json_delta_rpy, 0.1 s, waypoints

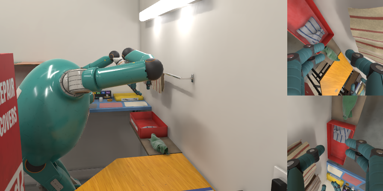R 460 -59 1027, 46 24 -86, -89 8 -45, 40, tips 0 -29 145, 12 28 147, -12 28 147. L 527 204 1032, 47 -50 -73, 43 -59 68, 40, tips 0 29 146, 12 -28 147, -12 -28 146. Base. Camera -173 -1458 1276, 41 90 -18, 91 -41 0

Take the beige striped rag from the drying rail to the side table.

{"right": {"position": {"x": 31.0, "y": 25.0, "z": 60.1}, "rotation": {"roll": -2.5, "pitch": -7.3, "yaw": -4.9}, "thumb": {"thumb_x": 0.0, "thumb_y": 0.2, "thumb_z": 0.5}, "index": {"index_x": 0.0, "index_y": 0.6, "index_z": 0.3}, "middle": {"middle_x": 0.0, "middle_y": 0.4, "middle_z": 0.2}}, "left": {"position": {"x": 16.1, "y": -4.6, "z": 57.4}, "rotation": {"roll": -4.6, "pitch": 3.2, "yaw": 11.3}, "thumb": {"thumb_x": 0.0, "thumb_y": 0.1, "thumb_z": 0.0}, "index": {"index_x": 0.0, "index_y": -0.1, "index_z": -0.1}, "middle": {"middle_x": 0.0, "middle_y": 0.0, "middle_z": -0.1}}}
